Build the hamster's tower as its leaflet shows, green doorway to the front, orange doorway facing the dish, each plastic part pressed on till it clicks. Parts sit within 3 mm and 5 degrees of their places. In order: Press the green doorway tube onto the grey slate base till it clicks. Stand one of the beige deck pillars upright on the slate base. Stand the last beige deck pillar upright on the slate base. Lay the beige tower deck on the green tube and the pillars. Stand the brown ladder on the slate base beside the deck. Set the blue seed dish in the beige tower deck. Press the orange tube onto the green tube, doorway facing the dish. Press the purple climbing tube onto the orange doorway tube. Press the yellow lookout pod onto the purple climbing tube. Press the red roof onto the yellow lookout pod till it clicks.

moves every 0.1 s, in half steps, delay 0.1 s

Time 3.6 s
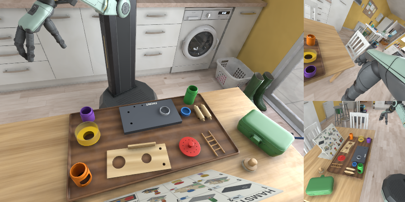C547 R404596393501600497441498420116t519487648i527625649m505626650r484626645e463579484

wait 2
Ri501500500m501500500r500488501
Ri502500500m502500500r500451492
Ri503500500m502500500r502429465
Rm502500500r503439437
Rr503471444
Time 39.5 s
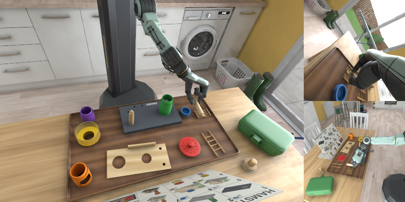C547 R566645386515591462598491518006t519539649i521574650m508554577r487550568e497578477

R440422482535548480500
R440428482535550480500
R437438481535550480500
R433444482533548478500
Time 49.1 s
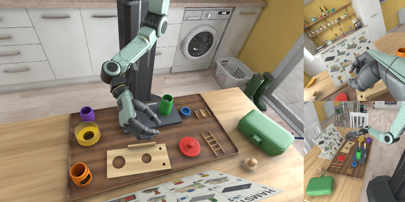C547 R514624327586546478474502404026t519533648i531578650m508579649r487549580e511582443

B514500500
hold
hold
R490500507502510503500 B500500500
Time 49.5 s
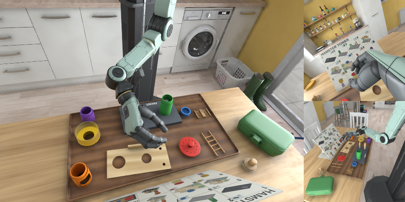C547 R519624321586546478474503404026t519533648i531578650m508578649r487549580e516582437

R485506510505522508500
R486508512508532512500
R486506512512540514500
R484504513513540513500
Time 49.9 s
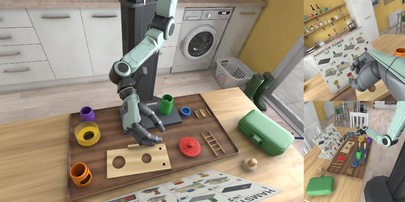C547 R515625323577553465456505410026t519533648i531578650m508578649r487549580e522585448

R486502512511538510500
R488504508511536510500
R492506505511532510500
R494504506510530508500
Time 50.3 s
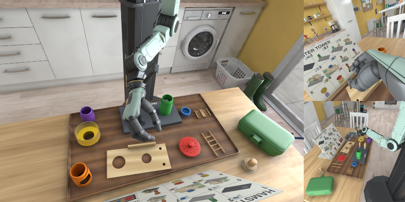C547 R512626324563561452434508425026t519533648i531578650m508578649r487548580e526585456

R494504506512530507500
R493506504513530506500
R492506503513532506500
R493506504513534506500
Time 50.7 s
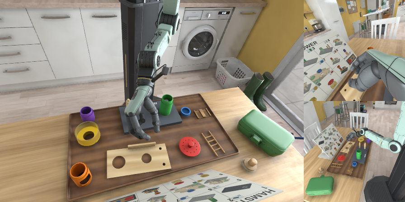C547 R509628325547569445418511443026t519533648i531578650m508578649r487548580e528585460

R495506503515534505500
R494510502518540502500
R492512503520546501500
R492514503523550499500
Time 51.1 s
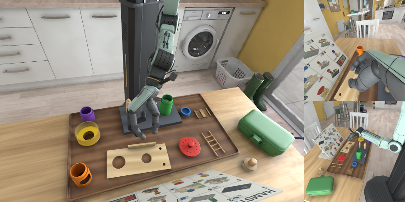C547 R507630326527578443404514474026t519533648i531578650m508578649r487548580e527585455

R491514501527554497500
R493516500526556495500
R494518502526556492500
R494518502527556490500
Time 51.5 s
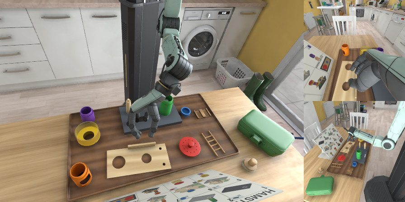C547 R504633327508585448402517512026t519533648i531578650m508578649r487548580e528584442

R493518500525554486500
R493520500522554483500
R491522501521556481500
R489522502520556480500
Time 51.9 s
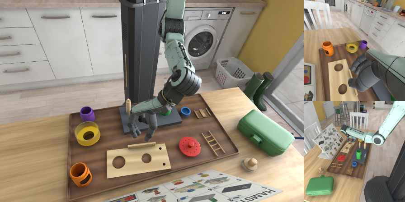C547 R502638328497593463422521559026t519533648i531578650m508578649r487548580e528577417

R492522503516554477500
R492522503513550480500
R493520504510546479500
R496520505507540481500
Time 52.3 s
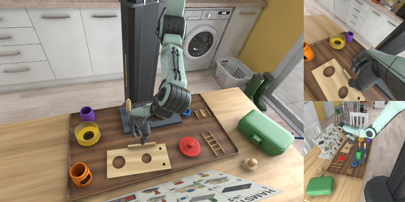C547 R500642329498596473451523584026t519533648i531578650m508578649r487548580e525571406

R497520502506532484500
R497520502504524488500
R498520501502516492500
R498516501499510496500
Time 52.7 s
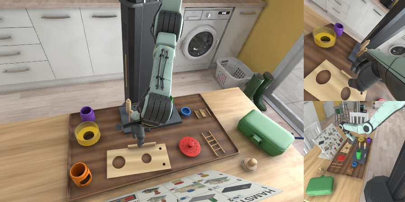C547 R499647329503597476478524595026t519533648i531578650m508578649r487548580e520565398

R500506500
hold
hold
R500502500
